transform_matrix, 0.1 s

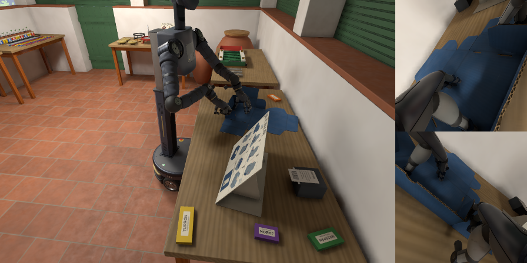R 401 -134 35, 8 0 -100, 100 4 8, 28, tips 16 17 107, 16 76 108, 7 43 74, -10 40 66, -21 39 59. L 499 29 15, 2 -1 -100, -84 55 -2, 96, tips 15 9 124, 21 -103 125, 4 -104 125, -12 -104 122, -28 -103 103. Base. Camera 666 -1380 780, -28 77 -57, 94 34 0
right matrix: -0.037 0.996 0.075 0.401 0.999 0.037 0.002 -0.134 -0.001 0.075 -0.997 0.035; gripper: 0.028; thumb: 0.016 0.017 0.107; index: 0.016 0.076 0.108; middle: 0.007 0.043 0.074; ring: -0.010 0.040 0.066; little: -0.021 0.039 0.059
left matrix: -0.546 -0.837 0.021 0.499 -0.838 0.546 -0.012 0.029 -0.001 -0.024 -1.000 0.015; gripper: 0.096; thumb: 0.015 0.009 0.124; index: 0.021 -0.103 0.125; middle: 0.004 -0.104 0.125; ring: -0.012 -0.104 0.122; little: -0.028 -0.103 0.103
base: 0.000 0.000 0.000

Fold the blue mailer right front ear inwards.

right matrix: -0.014 0.998 0.065 0.401 1.000 0.014 -0.001 -0.115 -0.002 0.065 -0.998 0.044; gripper: 0.022; thumb: 0.017 0.022 0.106; index: 0.017 0.072 0.107; middle: 0.007 0.043 0.073; ring: -0.010 0.040 0.065; little: -0.021 0.039 0.058
left matrix: -0.550 -0.835 -0.010 0.497 -0.835 0.550 0.001 0.030 0.005 0.009 -1.000 0.004; thumb: 0.016 0.009 0.124; index: 0.021 -0.104 0.125; middle: 0.005 -0.109 0.125
base: 0.000 0.000 0.001
